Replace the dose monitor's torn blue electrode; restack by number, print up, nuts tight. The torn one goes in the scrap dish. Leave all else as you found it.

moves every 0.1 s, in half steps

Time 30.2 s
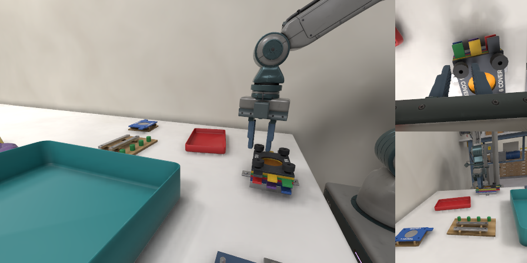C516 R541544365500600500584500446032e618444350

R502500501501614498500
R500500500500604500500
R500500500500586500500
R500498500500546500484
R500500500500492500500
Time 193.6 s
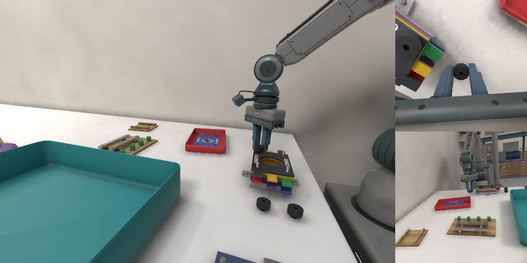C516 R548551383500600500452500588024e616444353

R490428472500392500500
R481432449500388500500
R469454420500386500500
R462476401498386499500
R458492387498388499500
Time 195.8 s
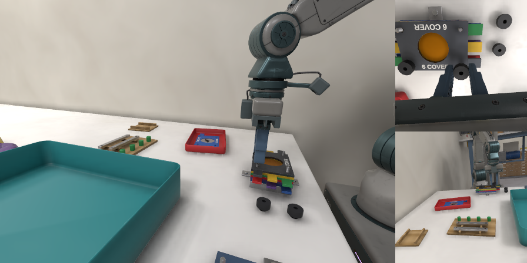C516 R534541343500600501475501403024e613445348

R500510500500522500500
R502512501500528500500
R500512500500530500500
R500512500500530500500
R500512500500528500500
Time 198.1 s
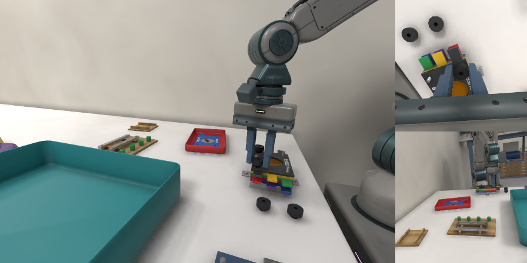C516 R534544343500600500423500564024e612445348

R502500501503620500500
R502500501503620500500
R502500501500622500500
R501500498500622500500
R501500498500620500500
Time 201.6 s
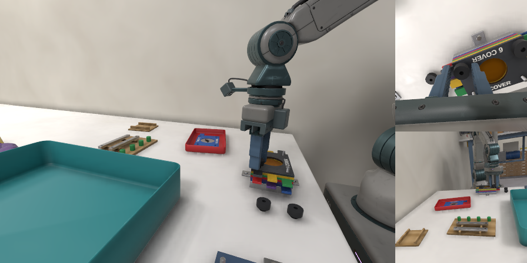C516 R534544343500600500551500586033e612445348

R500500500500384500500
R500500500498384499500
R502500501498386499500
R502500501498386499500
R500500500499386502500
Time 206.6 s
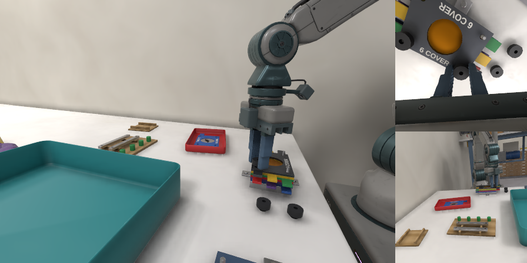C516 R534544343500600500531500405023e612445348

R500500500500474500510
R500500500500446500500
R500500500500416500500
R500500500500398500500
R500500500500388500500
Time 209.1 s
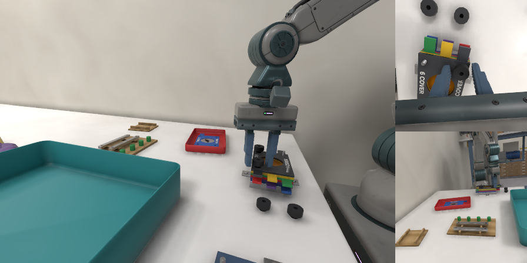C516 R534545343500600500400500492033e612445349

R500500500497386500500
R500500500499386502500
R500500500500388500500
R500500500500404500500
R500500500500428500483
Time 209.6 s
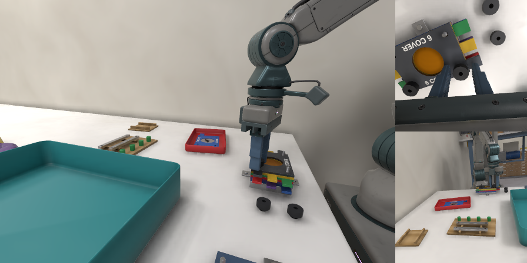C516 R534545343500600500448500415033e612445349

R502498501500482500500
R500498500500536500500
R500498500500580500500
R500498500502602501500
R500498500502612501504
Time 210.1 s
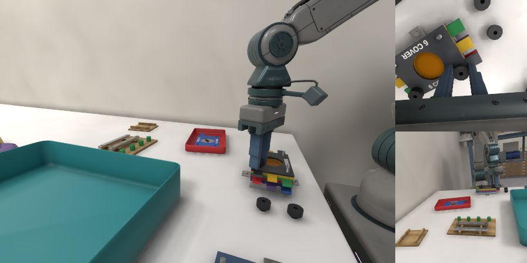C516 R534545343500600500424500435023e612445349

R500500500502614501500
R500500500500614500500
R500500500500616500500
R500500500500616500500
R500500500500616500500
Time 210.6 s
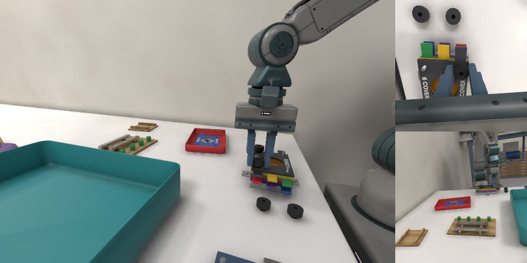C516 R534545343500600500404500528023e612445349

R500500500501614498500
R500500500501614498500
R500500500500614500500
R500500500500616500500
R500500500502616501500
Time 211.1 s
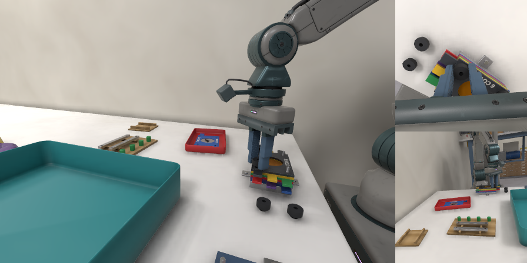C516 R534545343500600500471500596023e612445349

R500500500503614500500
R501500498500614500500
R501500498500614500500
R501500498502616501500
R501500498500616500500
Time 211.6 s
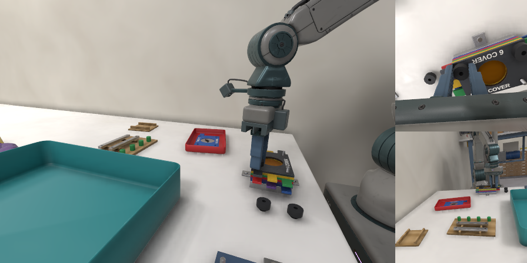C516 R534545344500600500564500577023e612445349

R501500498500614500500
R501500498500614500500
R501500498500614500500
R501500498500616500500
R501500498501616498500
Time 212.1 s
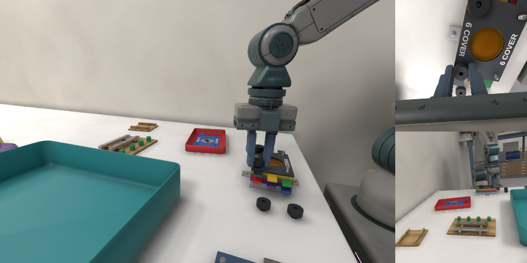C516 R534545344500600500599500488023e612445349

R500500500501614498500
R500500500500614500500
R500500500502612501500
R500500500502598501500
R500500500500576500500
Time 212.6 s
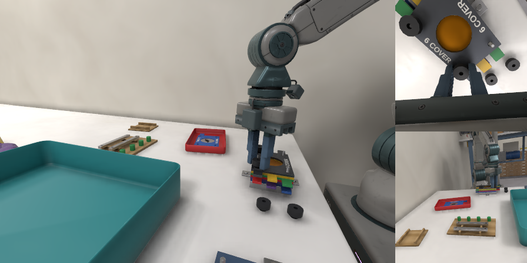C516 R534545344500600500548500412023e612445348

R500500500500542500500
R500500500500516500500
hold
hold
R500500500500476500510
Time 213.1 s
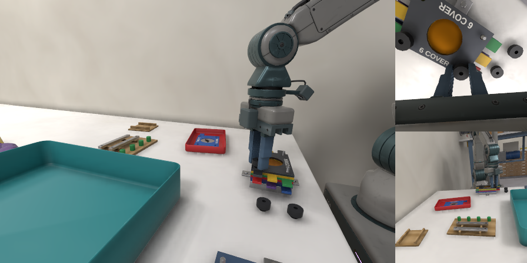C516 R534545343500600500531500405023e612445348

R500500500500448500500
R500500500500418500500
R500500500500400500500
R500500500498390499500
R500500500498388499500
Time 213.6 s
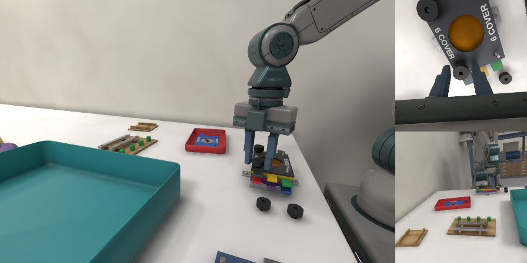C516 R534545343500600500584500446033e612445348

R500500500498388499500
R500500500499388502500
R500500500499388502500
R500500500500388500500
R500498500500388500500
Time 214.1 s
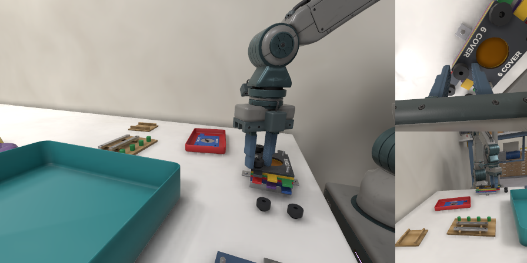C516 R534545343500600500592500539033e612445349

R500500500498388499500
R502500501498390499500
R500500500500390500500
R500500500500388500500
R500500500500388500500
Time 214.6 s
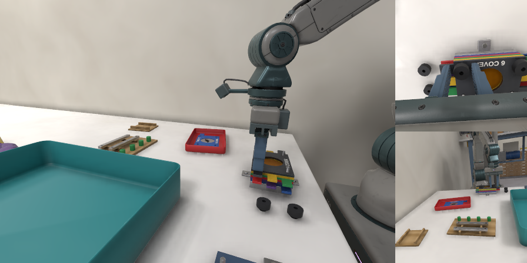C516 R534545343500600500521500598033e612445349

R500500500498388499500
R500498500498392499500
R500500500500406500500
R500500500500430500478
R500500500500482500500
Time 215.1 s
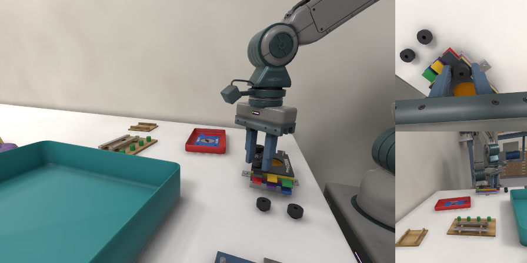C516 R534545343500600500441500581029e612445349

R500500500500536500500
R500500500500578500500
R500500500500600500500
R500500500502610501500
R500500500502612501500
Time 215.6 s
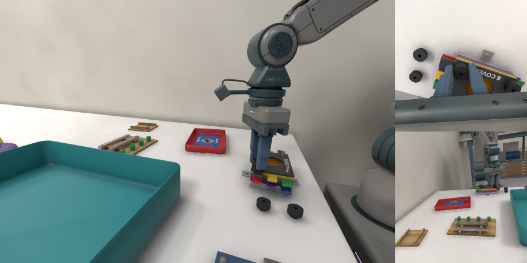C516 R534545343500600500498500600024e612445349

R500500500503614500500
R500500500503614500500
R500500500503612500500
R500500500501612498500
R500500500501612498500
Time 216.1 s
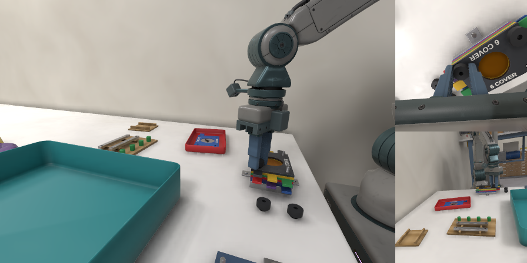C516 R534545344500600500582500558024e612445349

R500500500503610500500
R500500500503594500500
R500500500500574500500
R501500498500544500500
R500500500500520500500
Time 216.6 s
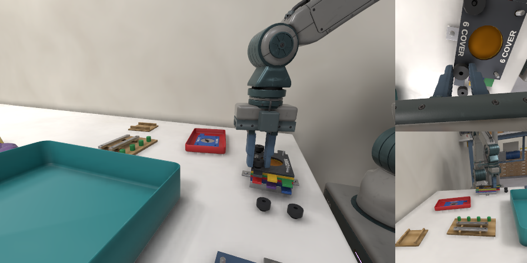C516 R534545343500600500600500491024e612445349

hold
hold
R500500500500526500500
R500500500500552500500
R500500500500566500500
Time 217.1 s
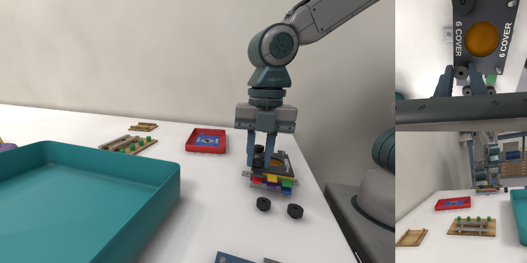C516 R534545343500600500596500473023e612445349

R500500500500562500500
R500500500500542500500
hold
hold
hold
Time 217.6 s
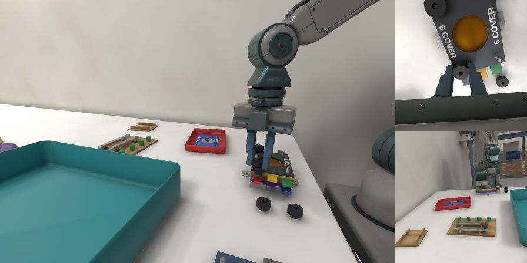C516 R534545343500600500585500447022e612445349

R500488500500480500515
R500478500500454500500
R501472498500420500500
R500476497498394499500
R498484485498380499500
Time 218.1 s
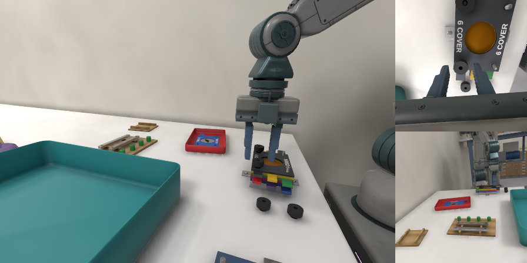C516 R534540343500600500600500493037e614445349

R495494469498378499500
R493500447500376500500
R491500434500376500500
R491502431499376502500
R493508438498376499500
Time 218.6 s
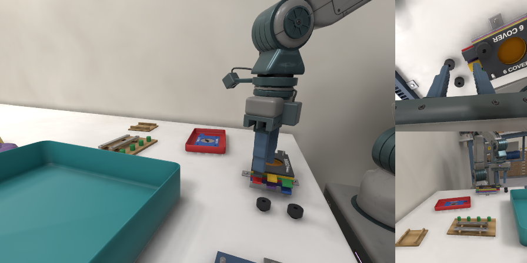C516 R533540330500600500554500584037e611445347

R494526455498376499500
R497540473498380499500
R499540489497402500500
R500530497499430502500
R500516500500462500500
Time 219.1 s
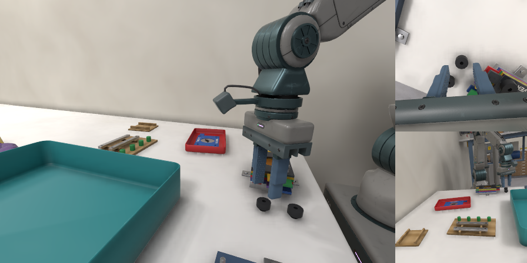C516 R532547324500600500467500595037e605446346

hold
hold
hold
R502514501
R502530501
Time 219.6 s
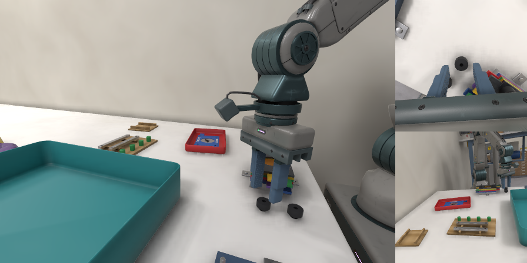C516 R532550324500600500461500592037e604446346

R502540501
R500536500
R500522500
hold
R502500501
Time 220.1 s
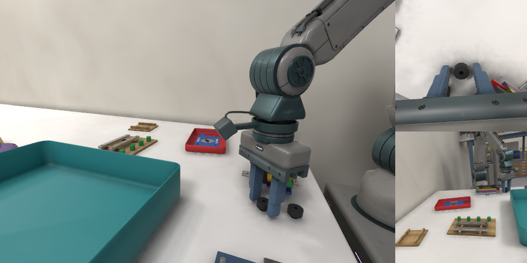C516 R532556324500600500462500592037e600447346

R502500501499500502477
hold
hold
hold
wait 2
R500488500500478500500
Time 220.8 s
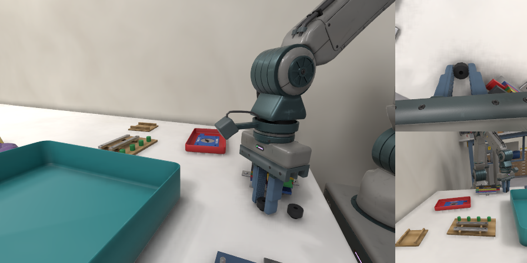C516 R532556324500600500461500592023e601447346

R500472500500450500500
R505448504500416500500
R511434509500392500500
R520430520500380500500
R532440528500376500500
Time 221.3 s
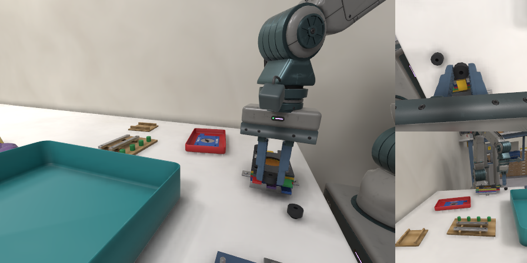C516 R535542327500600500406500534023e610445347

R542460537500374500500
R551480545498374499500
R551494545498374499500
R544498541500374500500
R533502529500374500500
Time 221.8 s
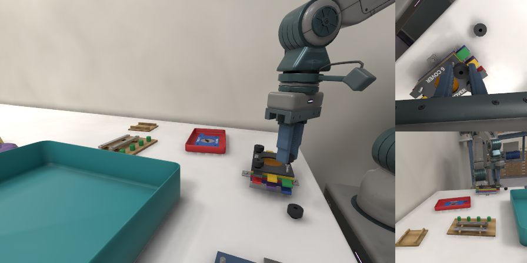C516 R546538337500600500426500433023e625444347

R523504520500378500500e519500511
R511510509500400500500
R505514504500428500500
R502512501500460500500
hold
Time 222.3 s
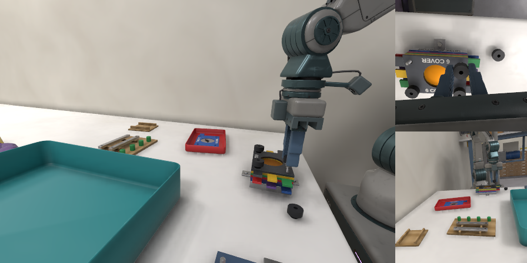C516 R548540339500600500483500401023e627444349

hold
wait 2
R499500502
hold
R497504500500506500500
R497508500500518500500
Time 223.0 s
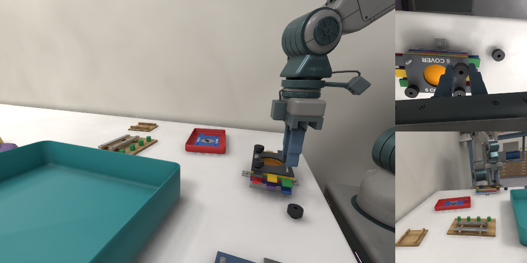C516 R548541339500600500482500402023e627444349

R499512502500526500500
R500512500500530500500
R502514501501530498500
R499498502500492500500
hold
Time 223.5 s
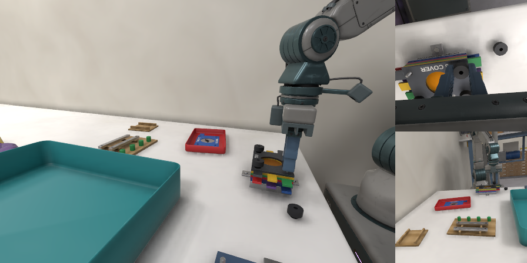C516 R548543339500600500466500406022e626444348

hold
hold
hold
hold
R500500500500496500500
R501500498500490500500
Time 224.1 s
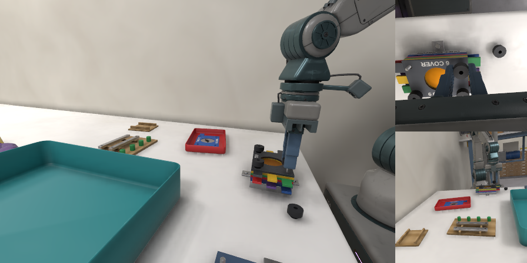C516 R548542339500600500472500404022e626444348

R503500497500484500500
R503502500500480500500
R502502501500480500500
R498500499500480500500
R497500497500480500500
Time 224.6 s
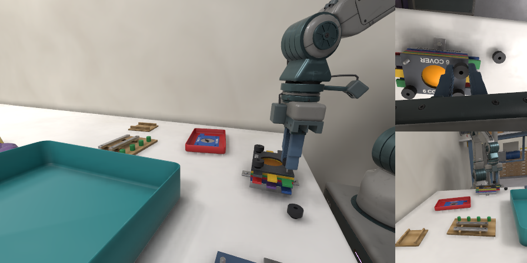C516 R548542339500600500488500401022e626444349

R498500499500480500500
R500502500
R502506501500504500500
R502510501500520500500
R500512500500530500500
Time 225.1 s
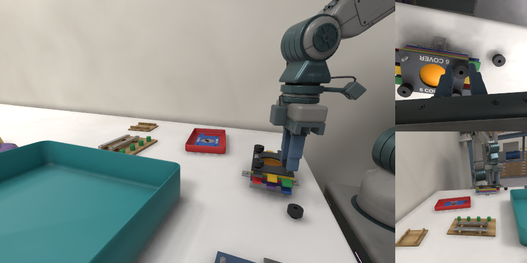C516 R548543339500600500491500400022e626444349

R500510500500526500500
R500504500500516500500
R500500500500494500500
hold
hold
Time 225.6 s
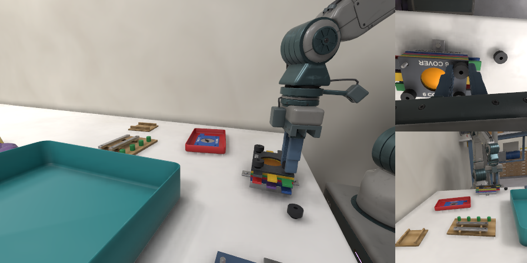C516 R548544339500600500483500401022e625444348

hold
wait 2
R498500499500526500504
R498500499500556500500
R498500499500586500500
R498500499500602500500
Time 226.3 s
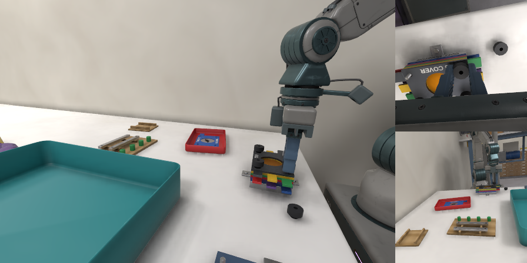C516 R548544339500600500452500412022e625444348

R498500499500614500500
R498500499500616500500
R498500499500616500500
R498500499500616500500
R498500499500618500500
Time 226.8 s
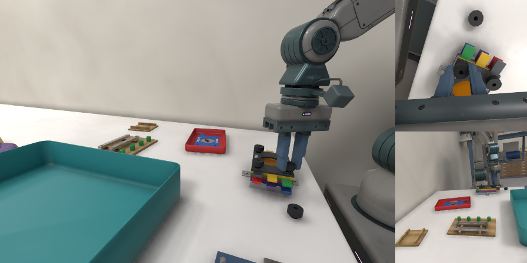C516 R548544339500600499400500491022e626444348

R498500499501618498500
R498500499501618498500
R498500499501616498500
R498500499500616500500
R498500499500616500500
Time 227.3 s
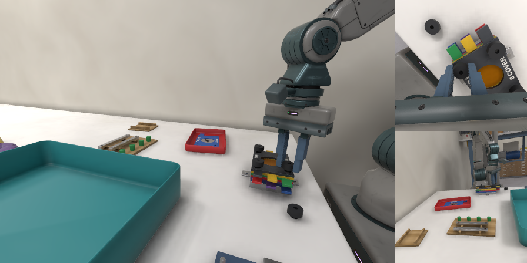C516 R548544339500600500439500579022e626444347

R498500499500618500500
R497500500500618500500
R497500500500616500500
R497500500500616500500
R497500500500616500500
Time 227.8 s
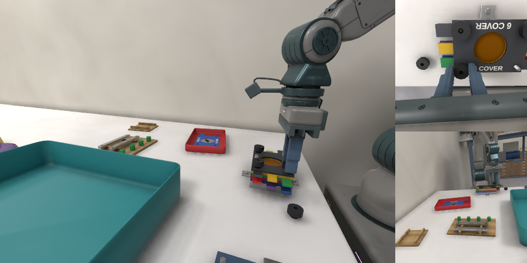C516 R549544339500600500534500594022e626444346

R497500500500616500500
R497500500500616500500
R497500500500616500500
R497500500500616500500
R497500500500616500500
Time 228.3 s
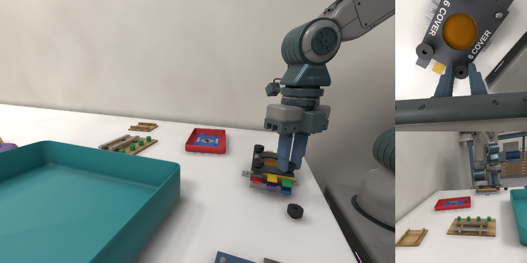C516 R548544338500600500597500523022e626444345

R497500500500616500500
R497500500501616498500
R499500502501618498500
R499500502501614498500
R499500502500598500500
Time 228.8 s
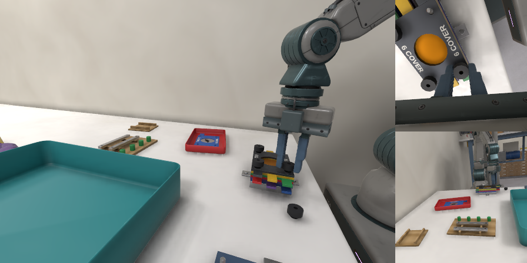C516 R548544339500600500572500430022e626444344

R499500502500576500500
R500500500500544500500
hold
hold
hold
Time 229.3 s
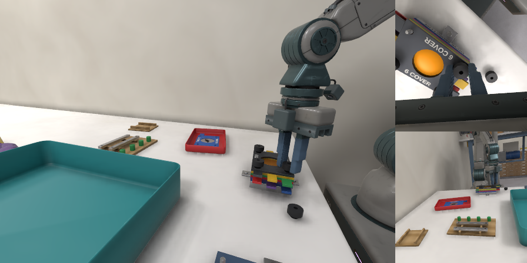C516 R548544339499600500543500410022e626444344

R500500500500474500510
R500500500500446500500
R500500500500416500500
R500500500500398500500
R500500500500388500500
